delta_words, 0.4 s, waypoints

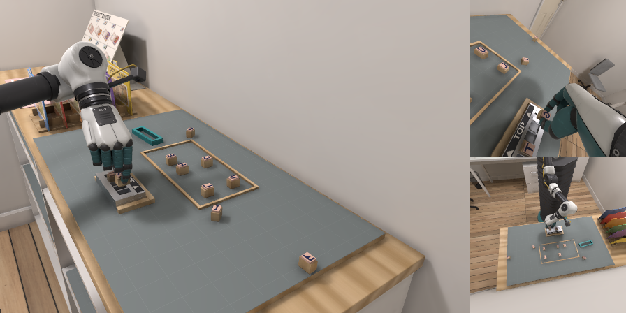R -215 365 642, 0 100 -1, 57 -1 -82, 3, tips 15 34 124, 16 59 125, 7 45 63, -10 42 56, -22 42 51. Base. Camera 440, 1 45 89, 100 -2 0

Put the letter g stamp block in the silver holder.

R down 3 near 1 tipaway 0 close 3t502518494i503482493m500500500r500500500l501499501 B500500500
